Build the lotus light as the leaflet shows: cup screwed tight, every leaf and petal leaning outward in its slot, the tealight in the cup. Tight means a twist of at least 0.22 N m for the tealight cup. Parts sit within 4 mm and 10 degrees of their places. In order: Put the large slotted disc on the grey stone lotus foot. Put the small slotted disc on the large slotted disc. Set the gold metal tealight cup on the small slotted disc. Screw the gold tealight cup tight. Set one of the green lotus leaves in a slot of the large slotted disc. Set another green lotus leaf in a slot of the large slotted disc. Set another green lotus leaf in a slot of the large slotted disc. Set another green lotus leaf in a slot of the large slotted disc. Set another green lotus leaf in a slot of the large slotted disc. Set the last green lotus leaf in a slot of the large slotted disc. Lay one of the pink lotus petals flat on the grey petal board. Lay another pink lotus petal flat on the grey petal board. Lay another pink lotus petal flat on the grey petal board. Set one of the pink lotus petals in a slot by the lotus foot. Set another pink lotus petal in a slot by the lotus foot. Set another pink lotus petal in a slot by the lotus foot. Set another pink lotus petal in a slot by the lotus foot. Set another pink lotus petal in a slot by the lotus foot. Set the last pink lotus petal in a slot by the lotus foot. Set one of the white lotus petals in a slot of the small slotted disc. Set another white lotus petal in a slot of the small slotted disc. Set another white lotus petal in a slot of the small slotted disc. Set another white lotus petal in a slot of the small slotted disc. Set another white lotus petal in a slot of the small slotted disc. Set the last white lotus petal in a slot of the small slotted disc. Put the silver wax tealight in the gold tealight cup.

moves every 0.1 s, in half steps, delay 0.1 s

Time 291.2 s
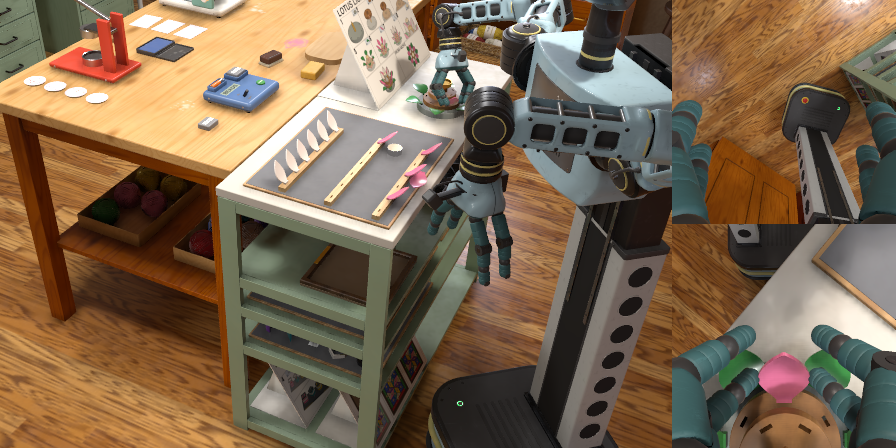C536 R589747738510589456403500477043t519470631i519529631m481527631r481472631e636672713 L554681488500600500453500588112t519566631i519434631m481434631r481566631e630632481

Rm500501500r500499500
Rm500502500r500499500
Rr500498501
Rm500503501
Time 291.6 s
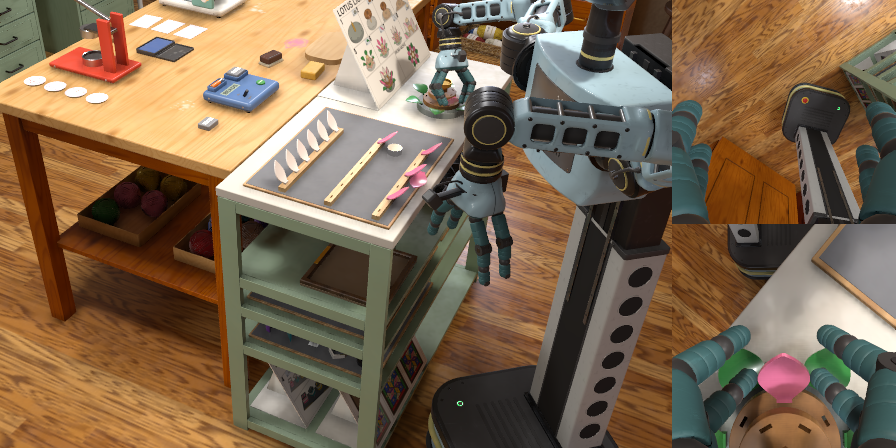C536 R589747738510589456403500477046t519469631i519531631m481529630r481471631e636672713 L554681488500600500453500588112t519566631i519434631m481434631r481566631e630632481

Rr500498501
hold
Rr500499500
hold
R502486499
R502460495
R495448476503494501500t500498500i500502500m500502500r500498500e520484491
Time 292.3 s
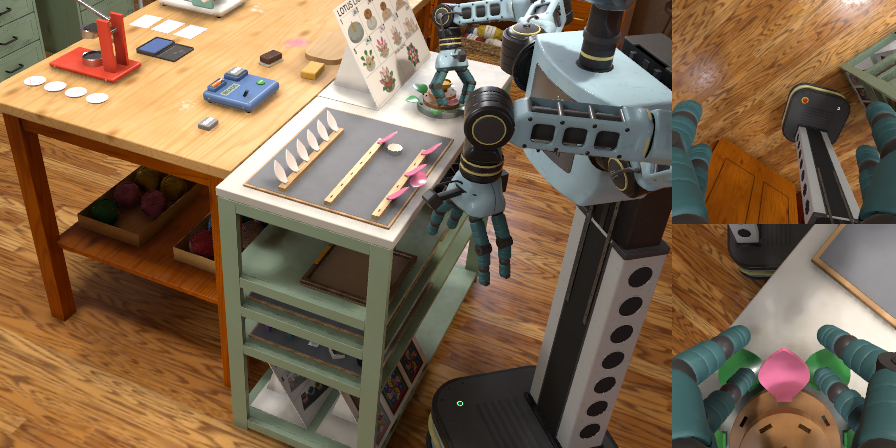C536 R589746738510589456403500477046t519469631i519531631m481531631r481469631e636671713 L554681488500600500453500588112t519566631i519434631m481434631r481566631e630632481

R488452443504484503500
R478466413504470503500
R472478391505458502500e517484490
R468484382505450502500e505486496
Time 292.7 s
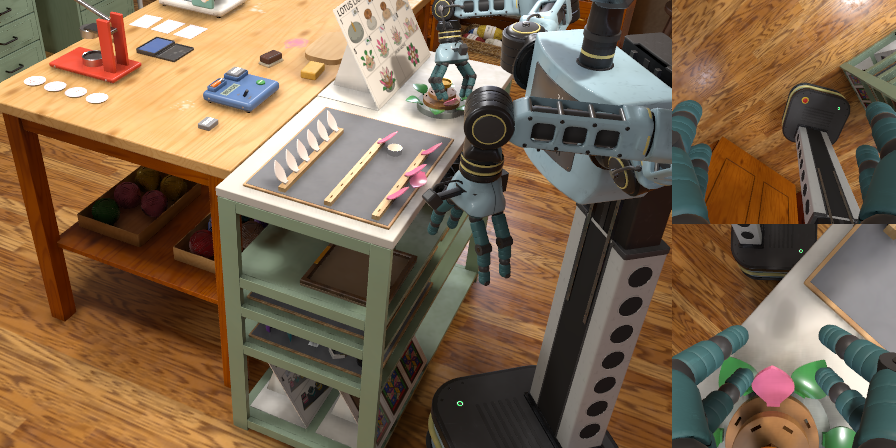C536 R586739729514590460405500468049t519467631i519533631m481533631r481467631e640668711 L554681488500600500453500588112t519566631i519434631m481434631r481566631e630631481

R468488382504444503500e498494501
R469488384501440502500e480492509
R470490386500438500500e470498516
R471490388497438499500e455498522
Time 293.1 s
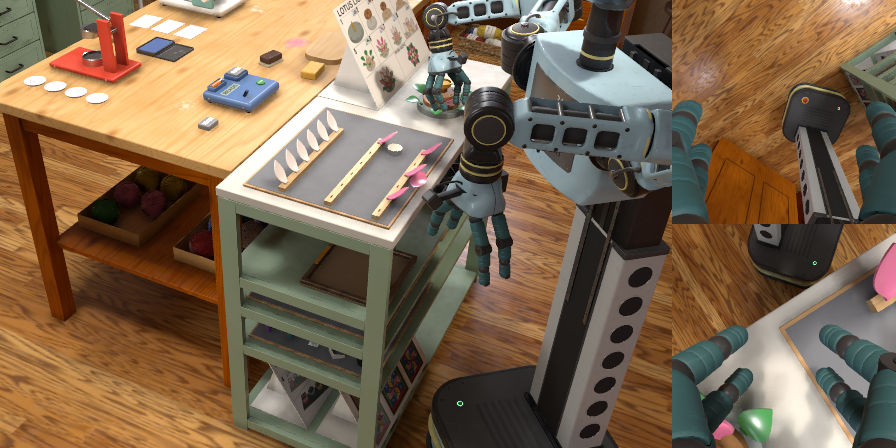C536 R581737711524592468420500440049t519467631i519533631m481533631r481467631e639666712 L554681488500600500453500588112t519566631i519434631m481434631r481566631e630631481

R472490389496442497500e443504525
R471492394496448495500e433508527
R475492401496456495500
R477496411496464497500
